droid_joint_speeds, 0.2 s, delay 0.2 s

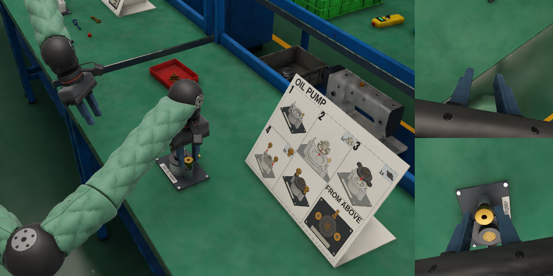R joints 91 55 -78 92 -89 103 115, 831 -407 76, -1 0 -100, -98 -21 0, 34. L joints 130 12 -110 112 106 -56 -124, 618 -198 136, 26 -21 -94, -62 -78 0, 32. Torso joints 468. Camera 535 -1366 966, 27 73 -63, 93 -35 -1

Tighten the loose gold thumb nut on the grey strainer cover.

[-0.03, 0.00, 0.05, 0.00, 0.00, 0.02, -2.09, 0.69, 0.00, 0.00, 0.00, 0.00, 0.00, 0.00, 0.00, 0.71, 0.000]
